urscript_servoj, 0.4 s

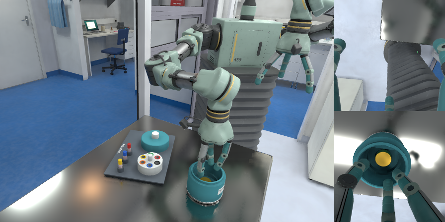R joints 74 39 -67 76 -143 118 50, 587 -288 100, 1 5 -100, -55 84 4, 33, tips 0 -47 156, 10 9 155, -13 5 154. L joints 109 6 -85 88 -113 121 -47, 450 -43 308, 0 0 -100, 0 -100 0, 142, tips 0 82 147, 71 -41 147, -71 -41 147. Torso joints 430. Base. Camera 1069 -500 517, -88 13 -45, 12 99 5
servoj([1.2867, 0.6847, -1.1755, 1.3273, -2.4999, 2.0668, 0.8756]) # right
rq_move(196) # right
set_thumb([0.000, -0.047, 0.156]) # right
set_index([0.010, 0.009, 0.155]) # right
set_middle([-0.013, 0.005, 0.154]) # right
servoj([1.8994, 0.1134, -1.4806, 1.5389, -1.9689, 2.1049, -0.8284]) # left
rq_move(0) # left
set_thumb([0.000, 0.082, 0.147]) # left
set_index([0.071, -0.041, 0.147]) # left
set_middle([-0.071, -0.041, 0.147]) # left
set_torso([0.430])
set_base([0.000, 0.000, 0.0000])

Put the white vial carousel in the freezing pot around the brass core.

servoj([1.3152, 0.6856, -1.1855, 1.3250, -2.4936, 2.0905, 0.8644]) # right
rq_move(192) # right
set_thumb([0.000, -0.050, 0.156]) # right
set_index([0.009, 0.009, 0.155]) # right
set_middle([-0.012, 0.005, 0.154]) # right
set_base([0.000, 0.000, 0.0001])
